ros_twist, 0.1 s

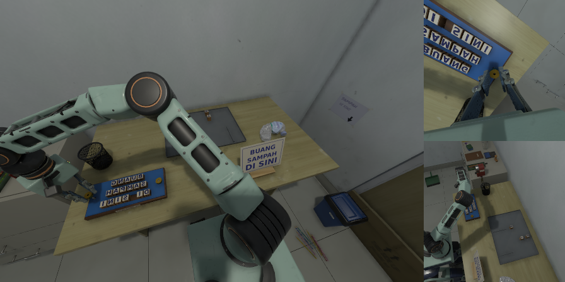R 310 507 79, 0 0 -100, -72 69 0, 24. Base. Camera -5 113 603, 63 -18 -76, -28 -96 0

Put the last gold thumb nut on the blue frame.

twist: {linear: {x: -0.001, y: -0.005, z: -0.041}, angular: {x: -0.04, y: 0.01, z: 0.00}}
gripper: {position: 0.000}
cmd_vel: {linear: {x: 0.000, y: 0.000}, angular: {z: 0.00}}
